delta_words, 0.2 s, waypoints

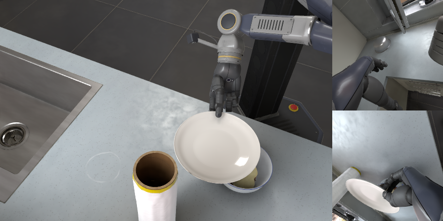R 133 693 553, -10 1 -99, -7 100 2, 0, tips 16 46 123, 23 60 124, 6 61 124, -10 43 56, -22 41 51. L 582 508 606, -8 99 -8, -16 7 99, 96, tips 15 12 123, 21 -106 124, 4 -106 125, -13 -107 122, -28 -104 102. Camera 822, 0 78 63, 100 0 0

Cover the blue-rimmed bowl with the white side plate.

R right 40 down 1 near 7 tipnear 1 ccw 1t503527485i499490496m499489495r500500500l500500500 L away 1 tipaway 0
